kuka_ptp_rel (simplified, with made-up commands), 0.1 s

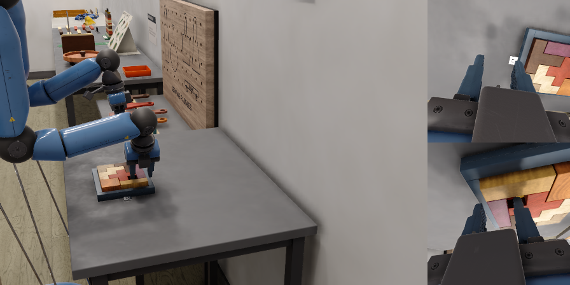R joints -7 -7 105 28 -94 100, 390 -72 47, 0 47 -88, -100 1 0, 42. L joints -17 -10 128 0 -110 17, 368 126 129, 13 -4 -99, 0 -100 4, 42. Torso joints 736. Base. Camera 192 -1384 653, 29 89 -36, 95 -31 0

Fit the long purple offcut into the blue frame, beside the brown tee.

R: PTP_REL {A1 0.12, A2 0.01, A3 2.24, A4 -0.51, A5 -2.12, A6 0.28}
